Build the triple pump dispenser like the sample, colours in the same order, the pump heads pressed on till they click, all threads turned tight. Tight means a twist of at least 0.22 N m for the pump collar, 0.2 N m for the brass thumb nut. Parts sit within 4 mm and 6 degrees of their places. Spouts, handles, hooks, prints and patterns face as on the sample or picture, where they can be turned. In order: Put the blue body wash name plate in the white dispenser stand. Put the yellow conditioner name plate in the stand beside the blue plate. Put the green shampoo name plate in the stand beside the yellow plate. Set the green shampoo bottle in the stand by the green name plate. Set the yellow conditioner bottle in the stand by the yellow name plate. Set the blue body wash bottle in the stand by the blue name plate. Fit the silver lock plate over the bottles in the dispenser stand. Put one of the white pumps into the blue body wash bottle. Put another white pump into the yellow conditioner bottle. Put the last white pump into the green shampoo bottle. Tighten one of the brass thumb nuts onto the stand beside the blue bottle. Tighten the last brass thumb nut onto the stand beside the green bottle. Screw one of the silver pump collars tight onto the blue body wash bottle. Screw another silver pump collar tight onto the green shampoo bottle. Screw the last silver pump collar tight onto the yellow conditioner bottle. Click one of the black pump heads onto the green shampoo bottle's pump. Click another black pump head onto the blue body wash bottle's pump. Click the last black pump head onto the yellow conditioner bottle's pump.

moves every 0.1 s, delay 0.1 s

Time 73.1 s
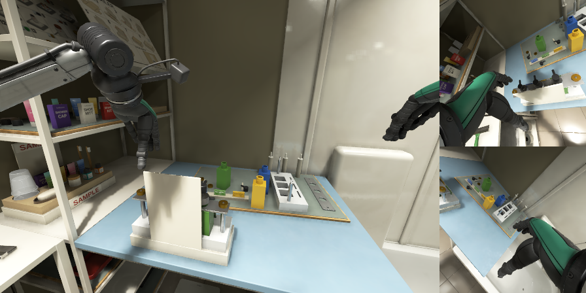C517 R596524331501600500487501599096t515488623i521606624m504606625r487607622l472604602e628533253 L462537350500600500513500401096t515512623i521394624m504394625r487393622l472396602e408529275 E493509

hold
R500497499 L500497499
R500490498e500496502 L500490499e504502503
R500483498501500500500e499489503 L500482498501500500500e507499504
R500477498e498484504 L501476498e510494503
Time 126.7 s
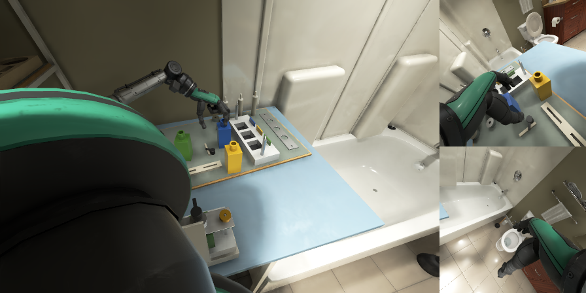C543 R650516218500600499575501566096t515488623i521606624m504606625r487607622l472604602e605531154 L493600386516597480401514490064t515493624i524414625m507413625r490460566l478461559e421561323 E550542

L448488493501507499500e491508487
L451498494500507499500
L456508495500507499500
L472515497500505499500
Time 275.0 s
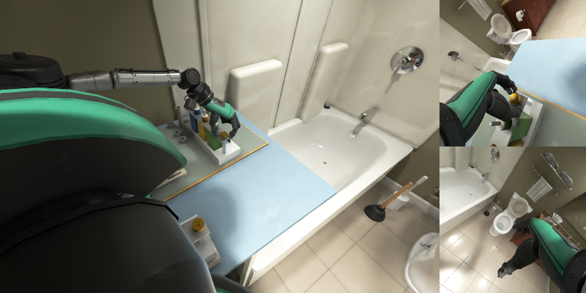C543 R650515218500600499575501566096t515488623i521606624m504606625r487607622l472604602e606531155 L503605377500600502400500502037t515479625i524427625m506427625r490460566l478461559e419537326 E550542

L511499503
L507500507
L507500507t499495499
L509499506t498494499
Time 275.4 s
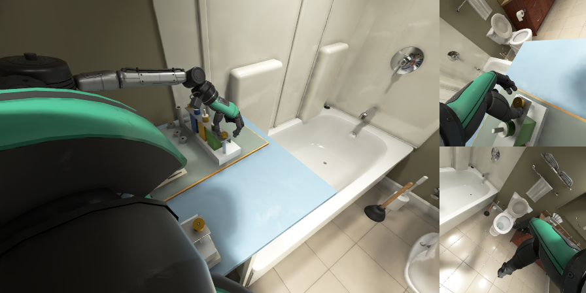C543 R650515218500600499575501566096t515488623i521606624m504606625r487607622l472604602e606531155 L507605378500600502400500502041t516483625i524427625m506427625r490460566l478461559e422538329 E550542

L511499503t498492499
L512499500t500490499
L511499497t502489499
L509499493t504490499
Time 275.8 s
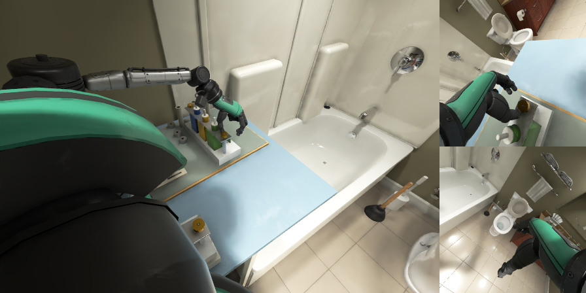C543 R650515218500600499575501566096t515488623i521606624m504606625r487607622l472604602e606531155 L510605380500600502400500502041t511483625i524427625m506427625r490460566l478461559e424539330 E550542

L506499490t505492499
L503500489t506495499
L499501489t506500500
L496501490t505503501
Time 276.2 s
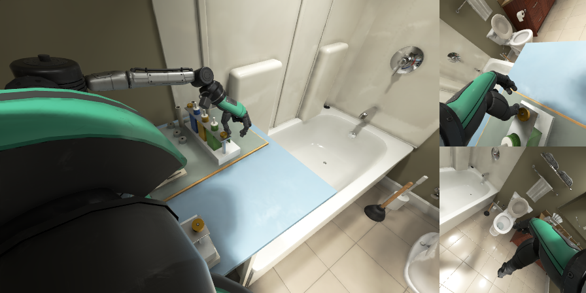C543 R650515218500600499575501566096t515488623i521606624m504606625r487607622l472604602e605531155 L513605377500600502400500503029t513471623i524427625m506427625r490460566l478461559e424539331 E550542

L493500492t502505501
L491501495t502507502
L490501498t501509502
L489501501t499510502
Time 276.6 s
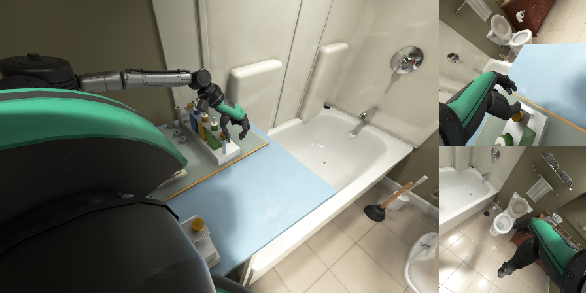C543 R650515218500600499575501566096t515488623i521606624m504606625r487607622l472604602e605531155 L511605374500600502400500502028t518470623i524427625m506427625r490460566l478461559e421538329 E550542

L489501504t497512501
L490501507t494512501
L493501510t493511501
L496500512t492507500
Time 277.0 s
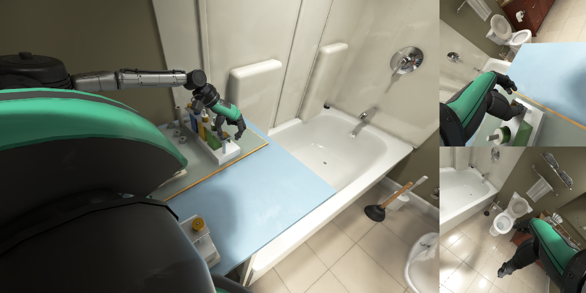C543 R650515218500600500575501566096t515488623i521606624m504606625r487607622l472604602e605531155 L508605374500600502400500502034t521476624i524427625m506427625r490460566l478461559e420537328 E550542

L501499512t492502500
L505499510t497497500
L507500506t501494500
L508500504t503494500
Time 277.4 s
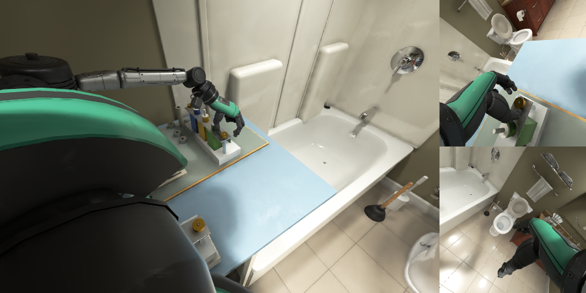C543 R650515218500600499575501566096t515488623i521606624m504606625r487607622l472604602e606531155 L507605379500600502400500502042t512485625i524427625m506427625r490460566l478461559e422538329 E550542

L509499501t503494499
L510499498t503492499
L510499495t504491499
L509499492t505491499
